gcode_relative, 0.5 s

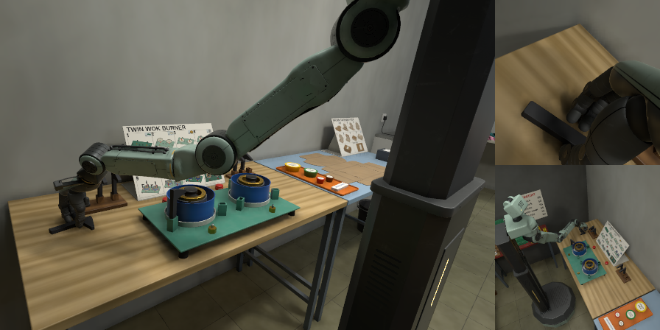R 673 439 19, 0 0 -100, 98 21 0, 29, tips 20 32 149, 31 80 150, 8 80 149, -13 48 79. Base. Camera -247 589 503, 70 -65 -30, -66 -75 10

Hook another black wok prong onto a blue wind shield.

G91 G1 X0.0 Y0.0 Z0.0 A0.0 B0.0 C0.0 S16.0
M100 (thumb) 0.1 7.3 0.0
M100 (index) 0.0 -7.4 0.1
M100 (middle) 0.0 -6.9 0.1
